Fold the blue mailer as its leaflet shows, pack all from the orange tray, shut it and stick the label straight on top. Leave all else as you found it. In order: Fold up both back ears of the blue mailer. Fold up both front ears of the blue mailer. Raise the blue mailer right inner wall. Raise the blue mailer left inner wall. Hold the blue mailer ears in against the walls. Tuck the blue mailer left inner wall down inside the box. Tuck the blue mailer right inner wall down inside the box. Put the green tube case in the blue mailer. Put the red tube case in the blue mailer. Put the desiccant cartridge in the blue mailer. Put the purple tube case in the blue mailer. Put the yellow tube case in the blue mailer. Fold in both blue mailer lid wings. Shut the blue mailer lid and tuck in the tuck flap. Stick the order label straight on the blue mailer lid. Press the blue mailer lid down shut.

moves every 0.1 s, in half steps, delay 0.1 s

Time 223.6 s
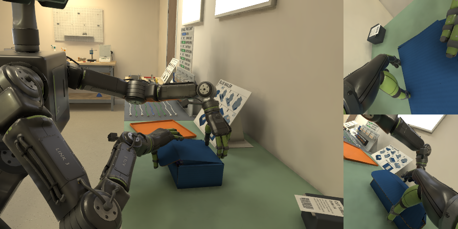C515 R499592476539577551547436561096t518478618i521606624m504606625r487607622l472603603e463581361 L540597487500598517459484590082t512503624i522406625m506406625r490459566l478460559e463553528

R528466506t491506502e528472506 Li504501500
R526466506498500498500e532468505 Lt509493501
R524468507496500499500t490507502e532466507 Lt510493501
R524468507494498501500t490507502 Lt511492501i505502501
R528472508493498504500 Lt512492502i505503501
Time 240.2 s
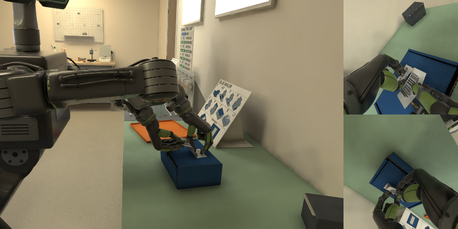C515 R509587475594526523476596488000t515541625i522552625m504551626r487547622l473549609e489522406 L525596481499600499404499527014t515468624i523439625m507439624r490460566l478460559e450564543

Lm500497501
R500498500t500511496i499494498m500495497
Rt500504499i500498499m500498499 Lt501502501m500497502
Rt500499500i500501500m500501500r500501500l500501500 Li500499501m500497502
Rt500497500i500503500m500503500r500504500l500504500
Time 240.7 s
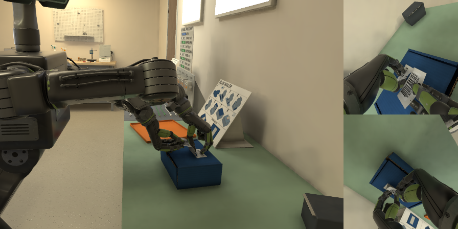C515 R509587475594526523476596488000t515540625i522553625m504551626r487547622l473549609e489522406 L525596481499600499404499527015t514468624i524438625m506439624r490460566l478460559e450564543

Rt500495500i500505500m500505500r500506500l499505500 Lt502502501i500499501m500496502
Rt500490499i500510499m500514501r500512500l499514501
Rt500493500i499509500m500513501l500509500
Ri499505500m500510499r500508500 Lm501496502
R495498497i499501500m500506499r500504500l501504499 Lt502503500i500498500m501495502
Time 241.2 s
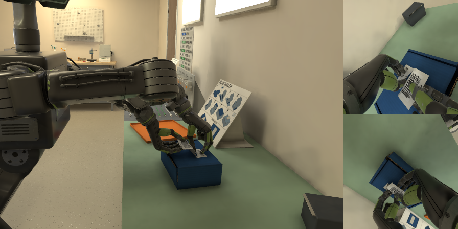C515 R509587476594526523476596488019t515531625i521564625m504565626r487560622l472561609e489522406 L525596481499600499404500527015t515468625i524438626m506439625r490460566l478460559e450564543

R482498494m500501499l500504500
R467498491m500500501r500501500
R460498489i500499500
R456494487m500497500
R443486484i500498500
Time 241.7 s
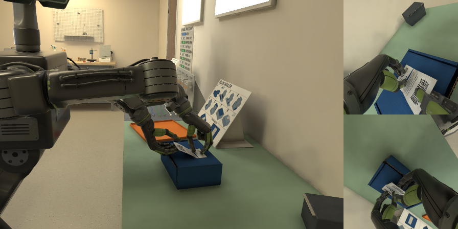C515 R501586473594526523476596488019t515531625i521564625m504565625r487563622l472565609e489522407 L525596481499600499404500527016t516470624i524438625m506438625r490460566l478460559e450564543

R430474481 Lm500494503
R423460479i500499500m500499500 Lt500501500
R421450479
R426442482e487464525 Li500499501
R430438483e487464525 Lt499500500m500496502
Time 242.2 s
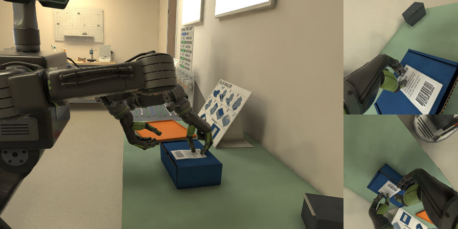C515 R481576468594526523476596488017t515531625i521562625m504563625r487563622l472565609e487516412 L525596481500600499404500527017t516470624i524438625m506438625r490460566l478460559e450564543

R444446486e492486520 Lt500495499i500502500m500501500r500500499
R460460489 Lt499499500i500500499m500499500r500501500
R480480492 Lr500500501
Li500499500m500498501r500500501
hold
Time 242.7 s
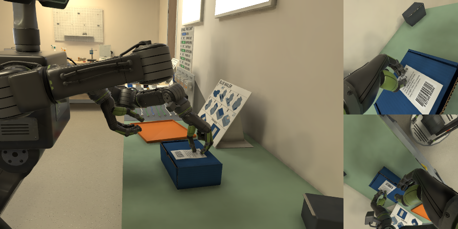C515 R472567466594526523476596488017t515531625i521562625m504563625r487563622l472565609e486513415 L525596481499600499404500527014t515467624i524438625m506439624r490460566l478460559e450564543

Lm501498502
L494508499t499502501m501497502
L478510495i500499501
L461510490t499502501
R498498498 L452510486t500503501
